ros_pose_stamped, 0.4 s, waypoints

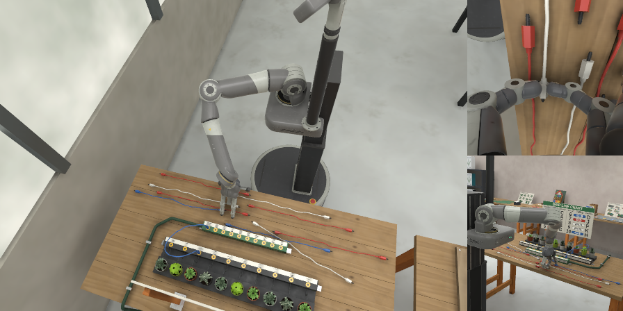R 283 445 13, 0 -6 -100, 7 100 -6, 6, tips 0 -17 158, 30 116 164, 0 12 160, -30 116 164. Base. Camera -3 1033 1547, 19 -47 -86, -97 -23 -9
pose: {position: {x: 0.2828, y: 0.4447, z: 0.0134}, orientation: {x: 0.034, y: 0.999, z: -0.029, w: 0.001}}
gripper: {position: 0.0056}
thumb: {thumb_x: 0.0000, thumb_y: -0.0169, thumb_z: 0.1582}
index: {index_x: 0.0303, index_y: 0.1158, index_z: 0.1640}
middle: {middle_x: 0.0000, middle_y: 0.0119, middle_z: 0.1600}
ring: {ring_x: -0.0303, ring_y: 0.1157, ring_z: 0.1641}
base: {forward: 0.0000, left: 0.0000, turn_left: 0.000}

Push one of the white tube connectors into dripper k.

pose: {position: {x: 0.3038, y: 0.4419, z: 0.0720}, orientation: {x: 0.162, y: 0.987, z: 0.000, w: 0.016}}
gripper: {position: 0.0000}
thumb: {thumb_x: 0.0000, thumb_y: -0.0003, thumb_z: 0.1478}
index: {index_x: 0.0303, index_y: 0.1026, index_z: 0.1727}
middle: {middle_x: 0.0000, middle_y: -0.0123, middle_z: 0.1428}
ring: {ring_x: -0.0303, ring_y: 0.1026, ring_z: 0.1727}
base: {forward: 0.0003, left: 0.0000, turn_left: 0.000}
